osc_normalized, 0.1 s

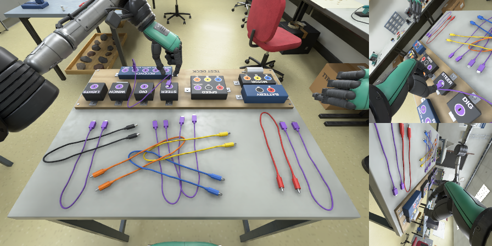R 476 -346 132, 80 21 -56, -26 97 0, 12, tips 15 27 124, 15 66 125, 7 43 74, -10 40 66, -21 39 60. L 620 48 100, 0 0 -100, 22 98 0, 12, tips 15 -28 125, 15 -66 125, 6 -44 74, -10 -40 66, -21 -39 59. Base. Head 0 40. Camera 162 -2 400, 64 0 -77, 0 -100 0

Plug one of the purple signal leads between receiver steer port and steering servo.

[-0.002, -0.002, 0.000, 0.000, 0.000, 0.000, 0.74, 0.000, 0.000, 0.000, 0.000, 0.000, 0.000, 0.000, 0.000, 0.000, 0.000, 0.000, 0.000, 0.000, 0.000, 0.000, 0.000, 0.000, 0.000, 0.000, 0.000, 0.000, 0.76, 0.000, 0.000, 0.000, 0.000, 0.000, 0.000, 0.000, 0.000, 0.000, 0.000, 0.000, 0.000, 0.000, 0.000, 0.000, 0.001, 0.003, 0.001, 0.000, 0.000]
